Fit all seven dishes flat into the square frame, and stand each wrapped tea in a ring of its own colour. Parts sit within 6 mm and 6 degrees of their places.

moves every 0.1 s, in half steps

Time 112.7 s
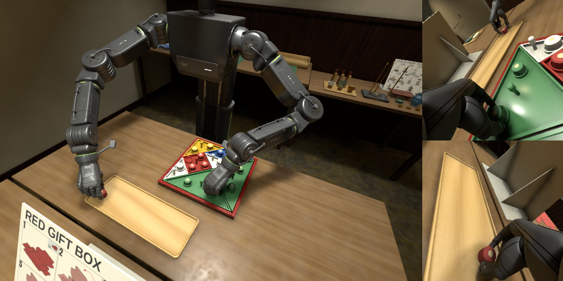C539 R415643346500600500534500406014t513520605i513558606m506537562r492534555l482533550e397566434 L510640351500600500582500557013t512478604i513443605m505462553r491465547l482465543e592584402

Rt500501500i500498500 L499500502t500501500i500499500l500501500
R502494505t500504499i500495499 L501494503t500502500i500498500
R513476510500502500500t501509497i501490497m500500498r500500498l500500498 L503474504500502500500t500502500i500498500
R530454521500504500500t501512496i502488496m500500497l501500498e473450505 L512452503500504500500t500503500i500497500
R558442541500508500500r500500497e464432510 L538426505500512500500t500503500i500497500m500501503r500501502l501500501
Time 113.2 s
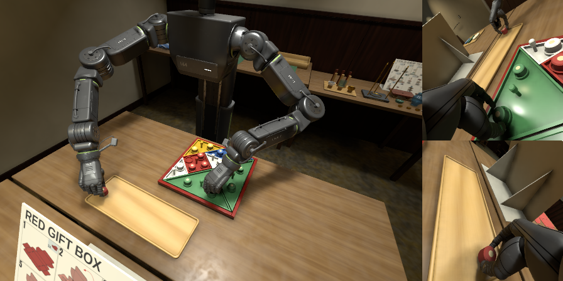C539 R416641347500600500533500406012t513521604i513556605m506537561r492534554l482533549e395562434 L510638351500600500583500556017t512481604i512441605m505462553r491465547l481466543e593582402

R588444562500510500500t501513497i502488497m500500497l501500498e466444515 L565410507500520500500t500503500m500501506r500501505l501501504
R612462577500512500500r500500498e475478519 L597404511500530500500i500498500m500501506
R624480584500512500500m500500497r500500498l500500498 L616408513502534501500m500500505
R629492583499512497500 L624418515502538501500m500500504r500500502l500500501
R628496581499512497500m500500497r499500498l500500498 L627430512500538500500m500500502l500500501e517292510
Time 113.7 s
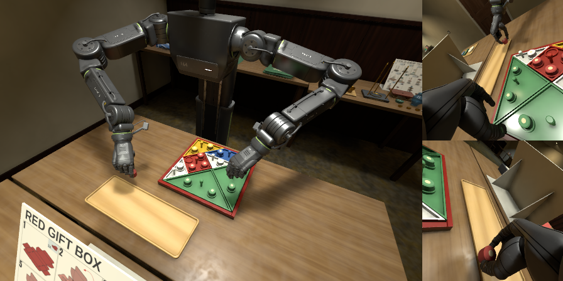C539 R441632363499600500524500403012t513522604i513556605m506537556r492534551l482533546e390559438 L531617353500600501593500536022t512484604i513437605m505463561r491466552l482467547e608546402

R625498582499514497500 L636452507498536499500m500500501r500500502l500500501
R627498583500514500500i501487496m500500498r500500498l500501498e538548480 L646476505500536500500m500500501l500500501
R630498584500514500500e550548473 L636498507499536502500r500500502l500500501
R630500584500512500500e564552468 L615512510499534502500l500500501
R619508576500512500500m500501499r500501499l500501499e569554471 L578514508500524500500l501500501
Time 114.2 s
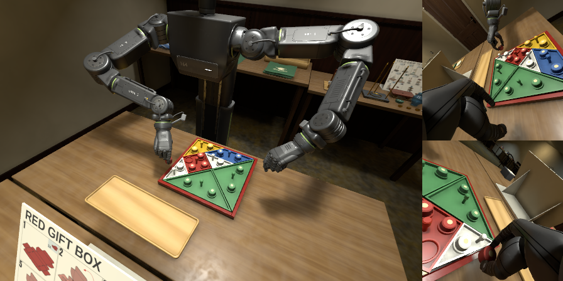C539 R470632382499600500514500401012t513522604i512556605m506537554r492534549l482534544e399570435 L560612354499600500600501509022t512484604i513437605m505463562r491466555l482467549e610525408

R601516568501512498500e569554475 L544510505501514498500l501500501
R570520549
R543522531
R519514516500502500500r499501499 L500498504500502500500
R507508508
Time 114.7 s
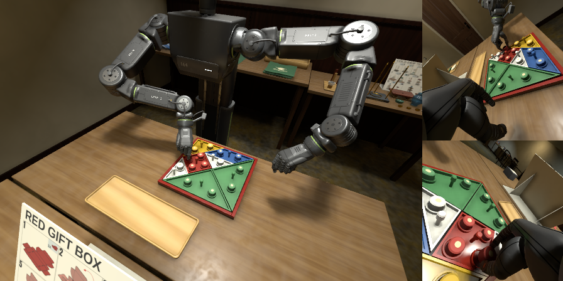C539 R485636391500600500508500400012t513522604i512556605m506538553r492535548l482535543e410579432 L566614355500600500600500502022t512484604i513437605m505463562r491466555l482467550e610526408

R501502503
hold
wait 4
L496498503
R497500501
hold
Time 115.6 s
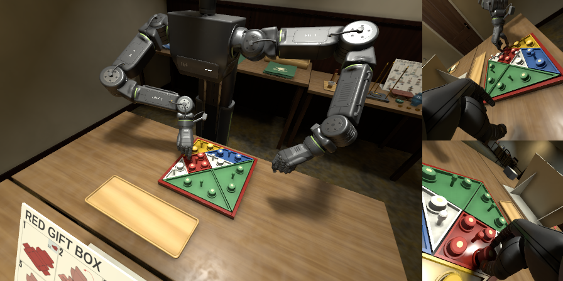C539 R485637391500600500508500400012t513522604i512556605m506538553r491535547l482535543e410580432 L566614355500600500600500502022t512484604i513437605m505463562r491466555l482467550e610526408

hold
hold
R500500504
R500504504
R500508504
R499512502
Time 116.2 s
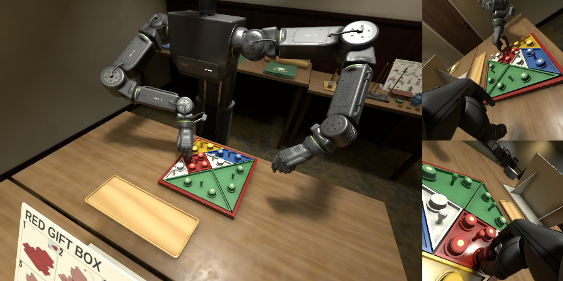C539 R485638392500600500508500400012t513522604i512556605m506538553r491535547l482535543e410580432 L566614355500600500600500502022t512484604i513437605m505463562r491466555l482467550e610526408

R499510502t500512497r500501500
R499508502t500509498i502490498
R499506502t500503499i501497499r500500499
Rt500499500i500501500r500499500
Rt500499500
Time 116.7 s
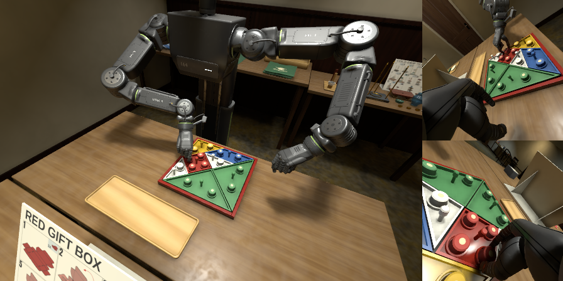C539 R485640391500600500508500400015t512520604i513557605m506538553r491535547l482535543e410581432 L566614355500600500600500502022t512484604i513437605m505463562r491466555l482467550e610526408

R498494504t500498500i499502500
R495474506500498500500i500502500
R487450509500494500500t500495500i500505500m500500501r500500501l500500501e478468494
R466426521500480500500t500496500m500499505r500498502l501498502e445444503
R440410533500466500500m500498506r500499505l500498504e413420520
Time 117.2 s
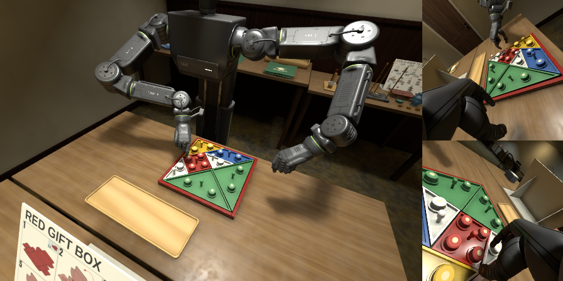C539 R482630394500600500515500401021t512516604i512562605m506537556r492534549l482534544e406576432 L566614355500600500600500502022t512484604i513437605m505463562r491466555l482467550e610526408

R414404550500452500500m500499506l500499503e385402551
R396410559500446500500m500500505r500500503e375388580
R393428562500442500500r500500502l501500501
R401448559500444500500r500500502l501500501
R426472544500458500500l500500501
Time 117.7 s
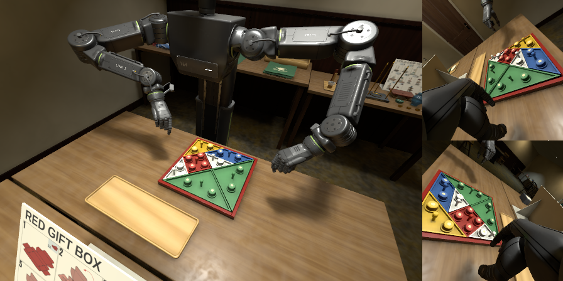C539 R460614406499600499554500416022t512515604i512563605m506537562r492534554l482533548e381554450 L566614355500600500600500502022t512484604i513437605m505463562r491466555l482467550e610526408

R453490529501472498500r500500502l500500501
R478500514l500500501
Rl500500501
Rl500500501
R498500504
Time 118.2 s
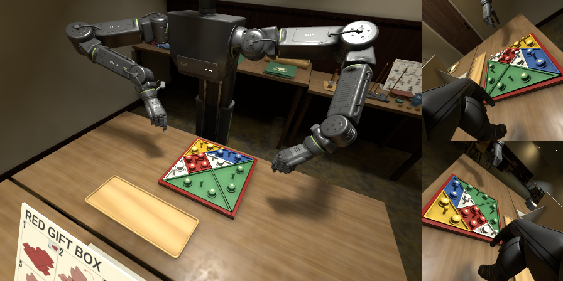C539 R456614408500600500561500421022t512515604i512563605m506537562r492534555l482533549e376549458 L566614355500600500600500502022t512484604i513437605m505463562r491466555l482467550e610526408

Rl501500501
hold
hold
hold
hold
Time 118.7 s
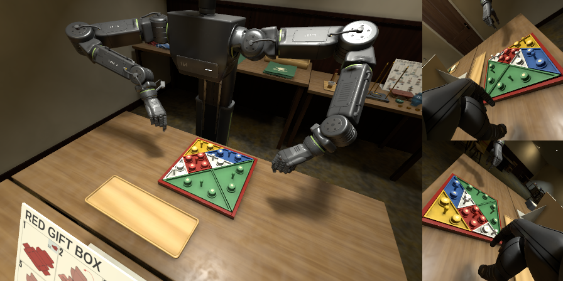C539 R456614408500600500561500420022t512515604i512563605m506537562r492534555l482533550e376549458 L566614355500600500600500502022t512484604i513437605m505463562r491466555l482467550e610526408

hold
hold
hold
hold
hold
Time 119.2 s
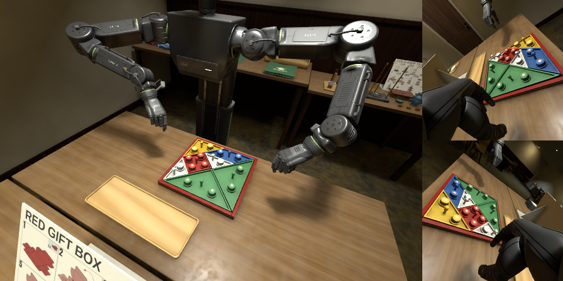C539 R456614408500600500561500420022t512515604i512563605m506537562r492534555l482533550e376549458 L566614355500600500600500502022t512484604i513437605m505463562r491466555l482467550e610526408

done
